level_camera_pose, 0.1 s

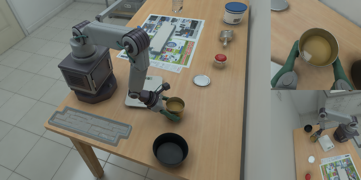R 118 712 535, 76 65 3, 4 0 -100, 86. Camera 750, -6 73 68, 100 8 0
R529678384576565503504500400086

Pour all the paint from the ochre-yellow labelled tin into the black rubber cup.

R529673382577564502503500400069
